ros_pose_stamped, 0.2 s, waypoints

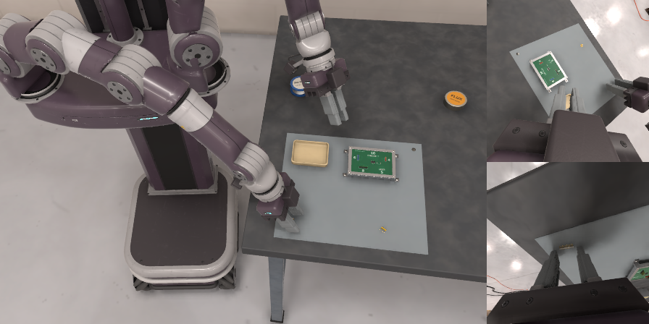R 320 388 21, 13 42 -90, -96 28 0, 34. L 134 494 154, 52 32 -80, 63 -77 10, 12. Camera 809 336 999, -55 -6 -83, 0 100 -6
right_pose: {position: {x: 0.3196, y: 0.3879, z: 0.0212}, orientation: {x: -0.585, y: 0.780, z: 0.133, w: 0.180}}
right_gripper: {position: 0.0339}
left_pose: {position: {x: 0.1340, y: 0.4935, z: 0.1539}, orientation: {x: -0.887, y: -0.334, z: -0.314, w: 0.060}}
left_gripper: {position: 0.0120}

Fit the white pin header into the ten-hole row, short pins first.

right_pose: {position: {x: 0.3197, y: 0.3880, z: 0.0163}, orientation: {x: -0.585, y: 0.780, z: 0.133, w: 0.180}}
left_pose: {position: {x: 0.1342, y: 0.4937, z: 0.1537}, orientation: {x: -0.887, y: -0.334, z: -0.314, w: 0.060}}
